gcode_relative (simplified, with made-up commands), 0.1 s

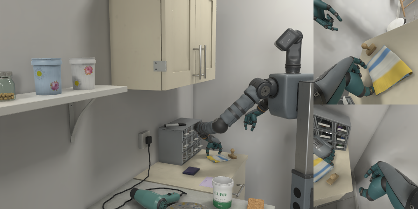R 380 26 173, -3 17 -98, 99 17 0, 20, tips 15 23 124, 15 71 126, 6 43 75, -10 40 66, -21 39 60. L 419 253 25, 29 -6 -95, -4 100 -7, 38, tips 15 -12 125, 21 -88 125, 6 -44 74, -10 -40 66, -21 -39 60. Camera -1285 1166 621, 94 -30 -15, -31 -95 -1

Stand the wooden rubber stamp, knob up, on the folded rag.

T1 G91 G1 X0.0 Y0.0 Z0.0 A0.0 B0.0 C0.0 S19.5
T2 G91 G1 X-0.1 Y-0.3 Z4.3 A0.0 B0.0 C0.0 S39.0
